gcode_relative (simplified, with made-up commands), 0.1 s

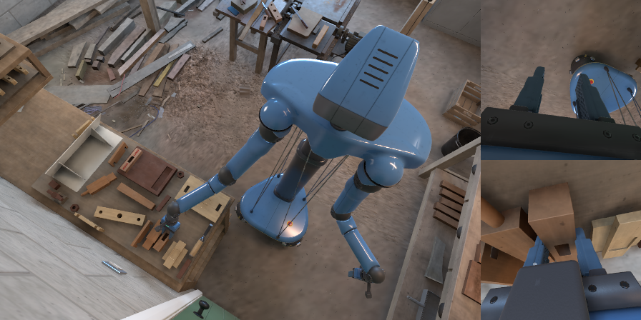R 634 -486 850, 50 -3 -87, 7 100 0, 40. L 320 501 875, 1 0 -100, 24 -97 0, 45. Base. Camera 674 -93 2443, -37 -15 -92, -49 87 5

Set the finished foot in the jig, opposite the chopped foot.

T1 G91 G1 X0.0 Y-0.1 Z5.0 A0.0 B0.0 C0.0 S1.0
